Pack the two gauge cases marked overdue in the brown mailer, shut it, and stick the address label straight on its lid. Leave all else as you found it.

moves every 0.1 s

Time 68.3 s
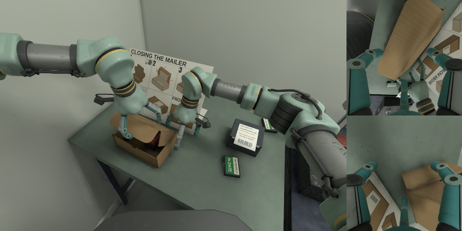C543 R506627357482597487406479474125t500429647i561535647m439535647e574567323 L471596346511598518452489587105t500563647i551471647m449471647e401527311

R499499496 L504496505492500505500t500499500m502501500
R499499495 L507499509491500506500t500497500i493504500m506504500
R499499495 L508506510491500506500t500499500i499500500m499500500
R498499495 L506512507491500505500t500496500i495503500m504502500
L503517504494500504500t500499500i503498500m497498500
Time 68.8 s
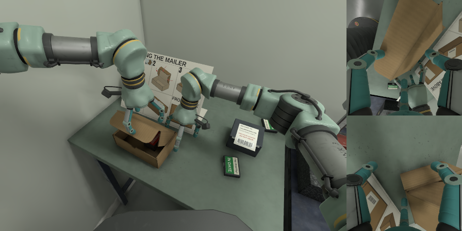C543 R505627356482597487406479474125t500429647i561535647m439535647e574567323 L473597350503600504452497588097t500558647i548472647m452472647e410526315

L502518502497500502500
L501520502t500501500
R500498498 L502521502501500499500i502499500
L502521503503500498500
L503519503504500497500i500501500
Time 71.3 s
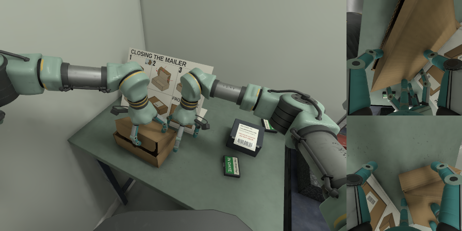C543 R505627356482597487406479474125t500429647i561535647m438535647e574568323 L475614352507599511452493587096t500555647i550471646m452473646e409538317

Rm503503500 L498506497503500499500t500498500i499500501
L499506498503500499500t500508500i500499501m495496501
L500505500t500514499i503498500m490493500
L500505500500500501500t500513499i503498500m489492500
L500504499497500502500t500505499m491494499
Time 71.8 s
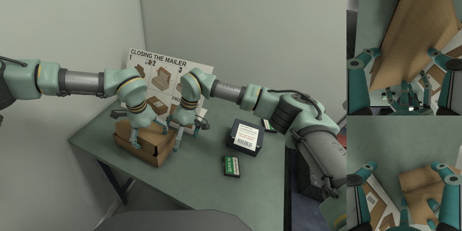C543 R505627356482597487406479474125t500429647i561535647m439535646e574567323 L475617352509598515452491587115t500565646i556467646m444468647e407540317

Rm503503500 L500503497496500503500t500500501m495496499
L500503496494500504500t500498501m498498500
L499503495493500504500m500499501
L498504496492500504500i499501500m503501500
L498504496492500504500t500494501i495503501m506503502
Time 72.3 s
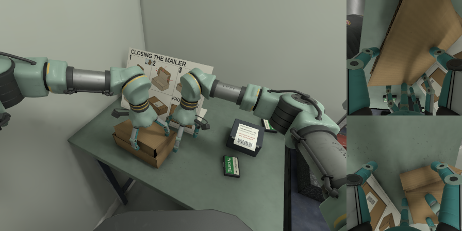C543 R505627355482597487406479473125t500429647i561535647m440536646e574568323 L474618352504600507452495588121t500568646i557467646m438464646e410540318

L498505496492500505500t500490501i490506501m512507502
Rm501501501 L498507496491500505500t500485501i485509501m517510502
L499509496491500505500
Rm500500501 L499511496491500505500
Rm501500500 L499510497493500504500t500495500i491505500m510504501
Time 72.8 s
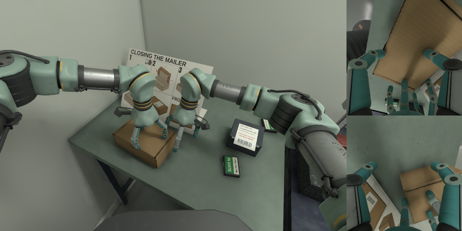C543 R505627355482597487406479473125t500429647i561535647m440536647e574568324 L474620351498600497453502588099t500556647i548473647m447471647e416540321

R500497500 L498503498t500502500i501499500
R503488500 L498490497t500505500i506497500m503501500
R507476500m500500499 L498475497t500496499i498501499m508503500
R509462497 L499463498t500489499i490505498m512506499
R511452492t500504500i497498500m502497500 L500462498t500487499i488507498m512507499
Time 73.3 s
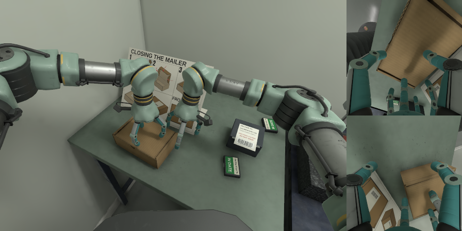C543 R507621355482597487406479473124t500429647i561535647m440536646e576563323 L474614350496600493452505588085t500551647i542476647m456474647e417536320

R515448483t500512500i490494500m509493500 L500474498t500499500i499501500m501501500
R521447475m510493501 Lt500495500i496503501m504502500
R526450469t500509500i490494500m510494500 Lt500489500i490506501m510506500
R529452465t500505500i490494500m510494500 Lt500488500i490506500m511506500
R531454462t500504500i490494500m510494500 Lt500488500i489506500m511506500
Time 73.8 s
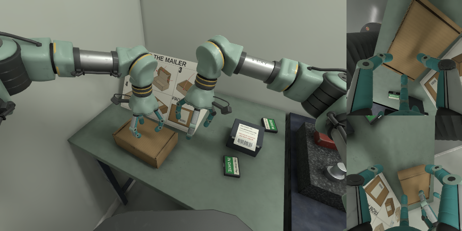C543 R515599346482598488406479473097t500442647i549528647m452528647e588551320 L473608350496600492452505588057t500537647i530483647m468481647e417532319

R533455460t500505500i490494500m510494500 L500499498t500488500i490506500m511506500
R533457459t500507500i490494500m510494500 Lt500488500i495503500m510506500
R534458458t500508500i490494500m510494500 Lt500495500i495503500m505503500
R533459458t500508500i489494500m510494500 Li498501499m502501499
R533459459t500511500i489494500m511494500 Lt500496498i492504497m506504497
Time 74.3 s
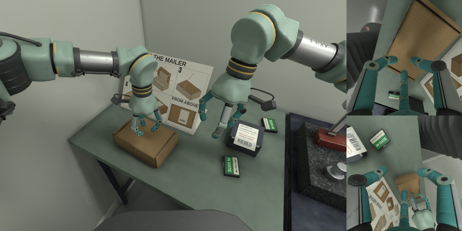C543 R530580328482597488406479473068t500452647i534520647m467519647e603541311 L473608350495600492452504588034t500525647i522488647m479487647e417532319

R529462461t500512500i489494500m511494500 Lt500498500i498501500m502501500
R525466466t500512500i489494500m511494500 Lt500497499i496502499m504503499
R518474474t500513500i490494500m510494500 Lt500495498i494504497m507504497
R512482482t500513500i495497500m505497500 Lt500500501i502499501m499499501
R505490490t500513500i496497500m504498500
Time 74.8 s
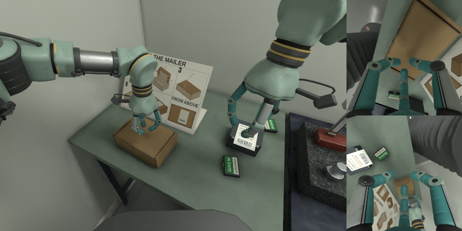C543 R540567315482597487406479473033t500471647i520511647m481511647e613535302 L473608350495600492452504588020t500520645i515491644m485491644e417532320

Rt500503499i495497498m505497498
R499498498t500505497i490494496m509495496
Rt500503499i498499499m502499499
Rt500507498i496498498m504497498 Lm499500500
Rt500508498i494497497m506496497
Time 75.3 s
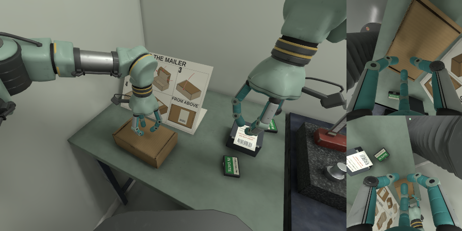C543 R541566314482597487406479473018t500480645i514508645m487508645e613534301 L473608350495600492452505588030t500523647i520489647m481489647e417532319

Rt500500502i504502502m496502502
Rt500498502
R498499499 L498499499
Ri503502501
Rt500499500
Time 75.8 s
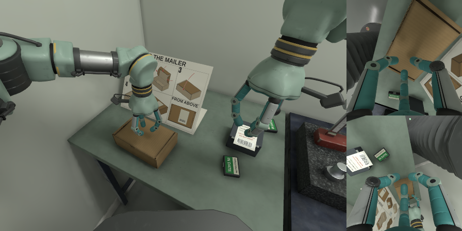C543 R541566314482597487406479473022t500481646i517509647m483509647e613534301 L473608350495600492452504588030t500523647i520489647m480489647e417532319

hold
hold
B498501497
B490503486
B480507471
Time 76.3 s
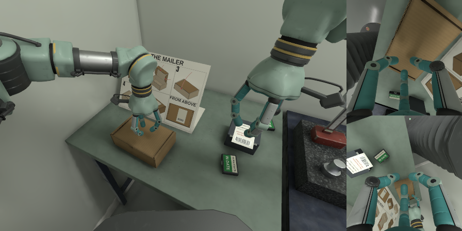C544 R541567314482597486406479473023t500480646i517510647m483510647e612534302 L473609349495600492452505588030t500523647i520489647m480489647e416532317

B470511456
B461515445
B455517436
B451519430
B450520428
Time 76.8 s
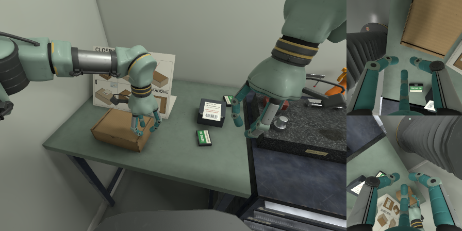C543 R540566314482597487406479473023t500480646i517510647m483510647e611534308 L473608350495600493452504588030t500523647i520489647m480489647e414532320

B451520429
L498500501 B456518434
B461516442
B468512454
B477508467
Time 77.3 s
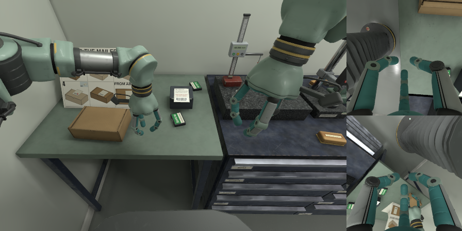C543 R541566315482597487406479473023t500480646i517510647m483510647e612534306 L473608351495600493452504588030t500523647i520489647m480489647e416532321

B488504482
hold
hold
hold
hold
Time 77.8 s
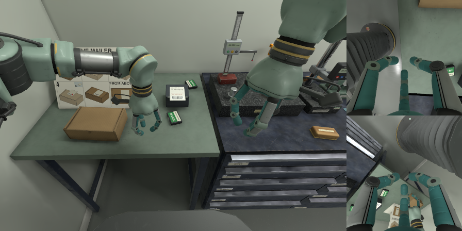C543 R541567315482597486406479473023t500480646i517510647m483510647e613534301 L473609350495600492452505588030t500523647i520489647m480489647e417532319

hold
hold
hold
hold
hold
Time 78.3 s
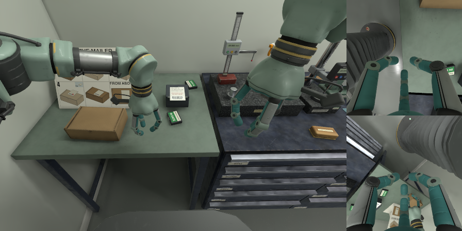C543 R541566314482597487406479473023t500480646i517510647m483510647e613534302 L473608350495600493452504588030t500523647i520489647m480489647e417532320

hold
hold
hold
L503500503503502500500
L508503511508504501500
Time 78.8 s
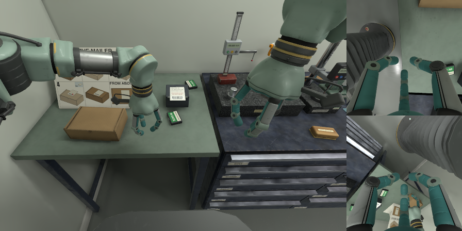C543 R541566314482597487406479473023t500480646i517510647m483510647e613534302 L474608351495600494453503588030t500523647i520489647m480489647e417532320

L518508523515507503500
L526511534521510504500
L532513541525513505500
L534514545528514505500
L535514546529515505500
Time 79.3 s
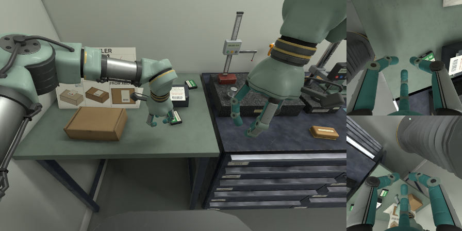C543 R541566314482597487406479473023t500480646i517510647m483510647e613534301 L486614368491596528469470590030t500523647i520489647m480489647e429534323

L535514546529515505500
L534514547529515505500
L532514548529515505500
L528513546528514505500
L522510541525513504500
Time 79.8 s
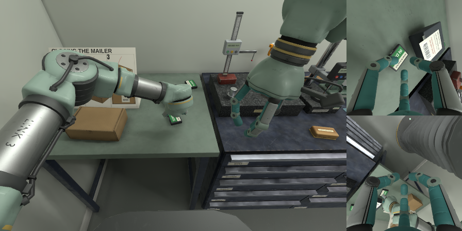C543 R540566314482597487406479473023t500480646i517510647m483510647e613534301 L500620390494575566492434575030t500523647i520489647m480489647e445542325

L514507531519510503500
L508504521512506502500
L503501511507503501500
hold
hold
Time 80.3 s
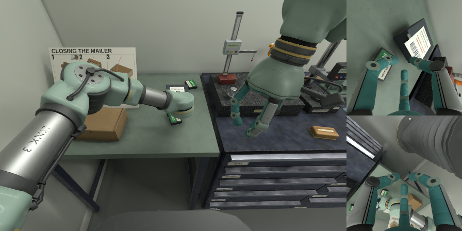C543 R540566314482597487406479473023t500480646i517510647m483510647e613534301 L504621398498564577499423564030t500523647i520489647m480489647e449549325

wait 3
L498499499
hold
L498499499
hold
hold
L499500507
L500501516500501500500
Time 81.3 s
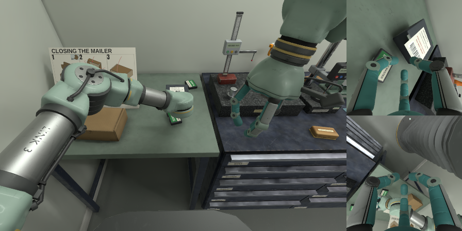C543 R540566314482597487406479473023t500480646i517510647m483510647e613534302 L504622400498564577499423564030t500523647i520489647m480489647e449550325

L500501520
L500500520
L500499518500501499500
L499499515t500495500i496502500m504502500
L498497509t500494500i495503500m505503500
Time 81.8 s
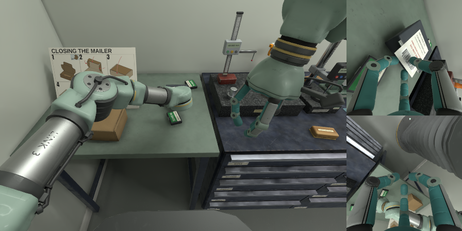C543 R540566314482597487406479473023t500480646i517510647m483510647e613534301 L504623408499565576499424565026t500521647i519489647m481489647e452554325

Lt500494500
L499496499t500494500i495503500m505503500
Lt500494500i495503500m505503500
L499496498t500494500i495503500m505503500
L499496498t500494500i495503500m505503500
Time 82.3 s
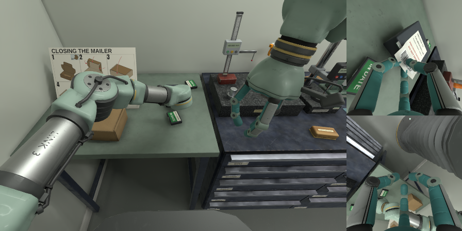C543 R540566314482597487406479473023t500480646i517510647m483510647e613534301 L504622409500565576499424564011t500512647i512493647m488493647e452554325

Lt500499499i494503499m506503499
Lt500495497i495503497m505503497
Lt500491495i491506494m510506494
Lt500487493i489507492m512507491
Lt500490495i491505494m509505494
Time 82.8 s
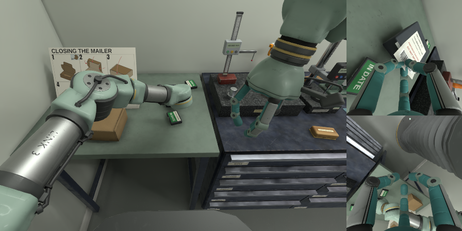C543 R540566314482597487406479473023t500480646i517510647m483510647e613534301 L504621409500564577499423564002t500511646i507496645m493496645e452554325

L499498497t500491496i493504496m506504496
L499493493500500500500t500495498i498502499m502502499
L499486490i498502498
L499478485m503502498e496478500
L499471482t500494498i496503498m504502498e494475500
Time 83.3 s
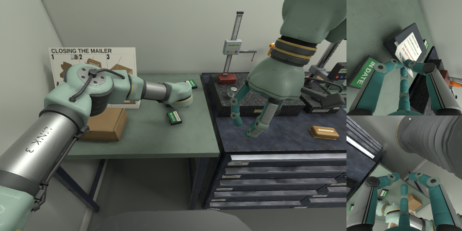C543 R540566314482597487406479473023t500480646i517510647m483510647e613534301 L504618407500564577499423564001t500509646i507496644m493496645e451550325

L499465482t500494497m505503497e492470498
L499461483t500494497i494504497m506504497
L498455485t500493496i493505496m507505496
L498455487t500492496i492505495m508505495
L498466491t500491495i491506494m509506494
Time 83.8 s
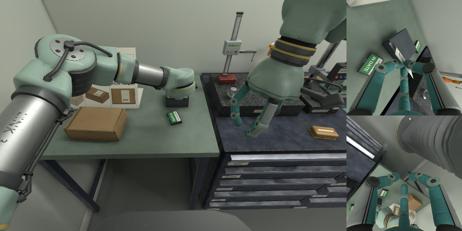C543 R540566314482597487406479473023t500480646i517510647m483510647e613534301 L504599400500564577499423564000t500508646i506496645m494496645e447535324

L498480496t500490495i490506494m510506494
L498492498
L498497499
hold
hold
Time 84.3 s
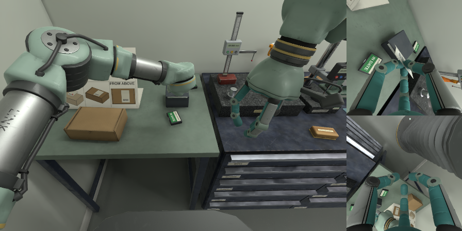C543 R540566314482597487406479473023t500480646i517510647m483510647e613534301 L504596400500564577499423564000t500508646i506496645m494496645e446532323

hold
hold
hold
B500500503
B500500513
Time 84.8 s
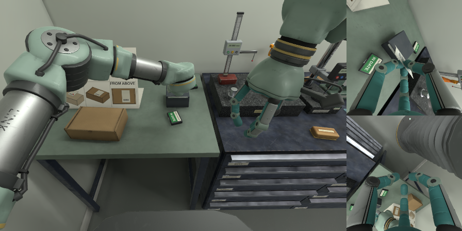C543 R540566314482597487406479473023t500480646i517510647m483510647e613534301 L503596400500564577499423564000t500508646i506496645m494496645e446532324

B500500526
B499500540
B499500551
B499500561
B500499568
